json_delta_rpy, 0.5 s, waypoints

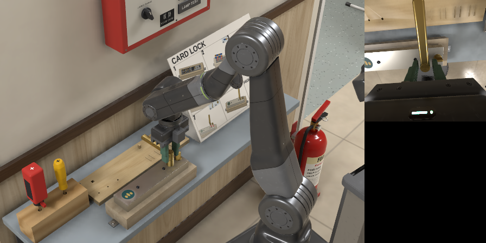R 443 87 111, 0 0 -100, 18 -98 0, 32. Base. Camera -528 786 1204, 62 -47 -63, -60 -80 1

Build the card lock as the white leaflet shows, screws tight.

{"arm": {"position": {"x": -0.5, "y": 0.0, "z": 16.5}, "rotation": {"roll": 0.0, "pitch": -0.1, "yaw": 0.0}}, "base": {"forward": -0.1, "left": -0.2, "turn_left": 0.0}}
